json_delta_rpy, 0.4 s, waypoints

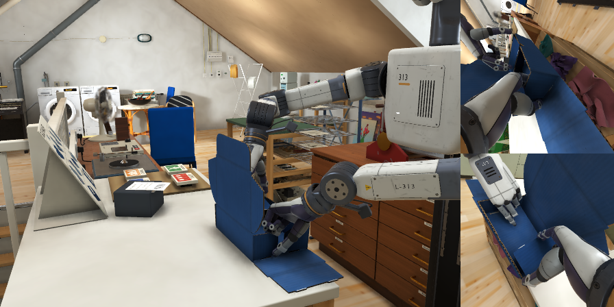R 569 -85 928, -13 -1 -99, 84 53 -11, 96, tips 16 -9 123, 23 104 125, 6 107 125, -10 41 66, -21 39 60. L 596 97 865, 52 -2 -85, 2 100 -1, 29, tips 14 -45 123, 24 -113 121, 5 -65 120, -10 -41 64, -21 -39 59. Base. Camera 969 810 1264, -34 -91 -22, -93 36 -3

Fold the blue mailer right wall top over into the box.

{"right": {"position": {"x": 11.9, "y": -18.3, "z": -6.1}, "rotation": {"roll": -2.1, "pitch": -5.1, "yaw": 23.0}, "thumb": {"thumb_x": -0.6, "thumb_y": -2.3, "thumb_z": 0.1}, "index": {"index_x": 0.0, "index_y": 0.6, "index_z": 0.1}, "middle": {"middle_x": -0.1, "middle_y": -1.4, "middle_z": 1.1}, "ring": {"ring_x": -0.1, "ring_y": -0.8, "ring_z": 1.0}, "little": {"little_x": -0.3, "little_y": 0.2, "little_z": 0.6}}, "left": {"position": {"x": 1.3, "y": 1.6, "z": -11.6}, "rotation": {"roll": 0.0, "pitch": 1.5, "yaw": -0.3}, "grip": 0.13, "thumb": {"thumb_x": 4.0, "thumb_y": -5.8, "thumb_z": -1.9}, "index": {"index_x": 1.0, "index_y": -0.2, "index_z": 0.0}, "middle": {"middle_x": -0.1, "middle_y": -0.3, "middle_z": 0.8}, "ring": {"ring_x": -0.1, "ring_y": -0.4, "ring_z": 0.9}, "little": {"little_x": 0.6, "little_y": 1.0, "little_z": 1.1}}}
